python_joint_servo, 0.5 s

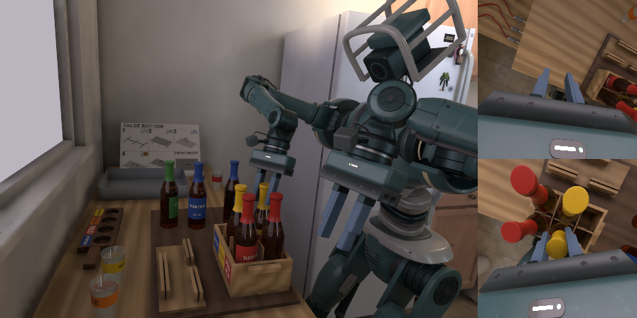R joints 110 23 -105 119 -93 66 64, 394 -3 1016, 26 18 -95, 54 -84 -1, 30. L joints 99 78 -80 126 -95 93 59, 404 329 1084, 34 6 -94, 20 -98 1, 30. Torso joints 414. Base. Camera 670 688 1291, -28 -93 -23, -96 27 6
right.servo_j([1.924, 0.401, -1.837, 2.069, -1.632, 1.146, 1.123])
right.gripper.move(0.030)
left.servo_j([1.720, 1.361, -1.397, 2.206, -1.650, 1.622, 1.033])
left.gripper.move(0.030)
torso.move(0.414)
base.move(0.000, 0.000, 0.000)

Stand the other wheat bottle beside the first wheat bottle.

right.servo_j([1.922, 0.401, -1.837, 2.068, -1.630, 1.146, 1.121])
right.gripper.move(0.041)
